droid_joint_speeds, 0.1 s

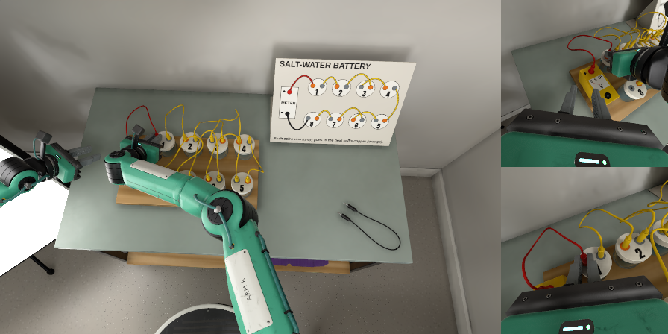R joints 80 -13 -112 48 -140 70 102, 788 107 109, 75 -24 -62, -31 -95 0, 10. L joints 78 58 -94 95 -92 28 -8, 710 274 168, 56 -50 -66, -67 -75 0, 29. Torso joints 643. Base. Camera 286 -170 1062, 38 -2 -93, -4 -100 1

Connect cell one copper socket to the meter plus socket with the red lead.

[0.00, 0.00, 0.00, -0.01, 0.00, 0.00, 0.00, 0.77, 0.00, 0.00, 0.00, 0.00, 0.01, 0.00, -0.01, 0.74, 0.000, 0.000, 0.000, 0.00]
